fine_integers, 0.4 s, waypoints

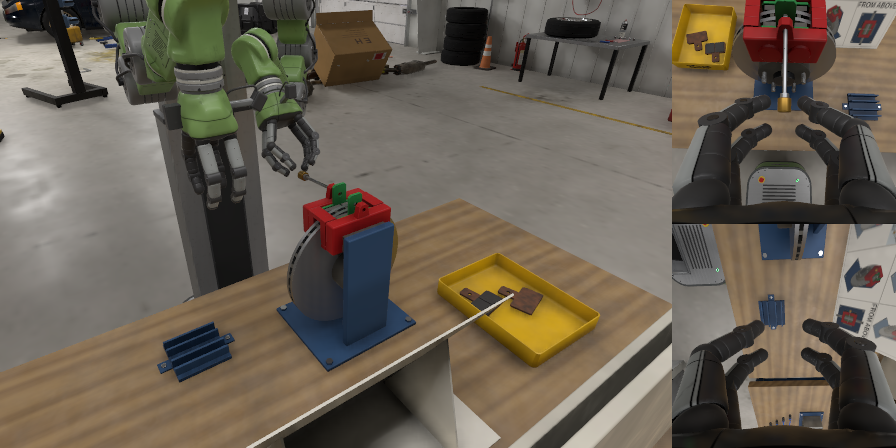R 615 -233 349, 0 0 -100, 100 -1 0, 40, tips 18 -28 146, 18 28 147, -18 28 147, -18 -28 146. L 473 -14 288, 63 0 -77, 0 -100 0, 28, tips 18 22 146, 18 -22 146, -18 -22 146, -18 22 146. Base. Camera 1199 -417 640, -71 49 -51, 57 82 0
61501,-23296,34912,-22270,-22142,58,3991,1842,-2808,14645,1842,2783,14653,-1842,2784,14652,-1842,-2756,14635,47342,-1390,28784,-29570,-1,-10561,2758,1843,2159,14637,1842,-2199,14640,-1842,-2173,14644,-1842,2191,14649,0,0,0

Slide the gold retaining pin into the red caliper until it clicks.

61643,-23139,34925,-22276,-22148,71,3998,1842,-2744,14589,1842,2809,14604,-1842,2794,14646,-1842,-2746,14629,47566,-1282,28589,-29575,-4,-10557,2782,1843,2151,14606,1842,-2142,14626,-1842,-2179,14640,-1842,2157,14643,13,0,0
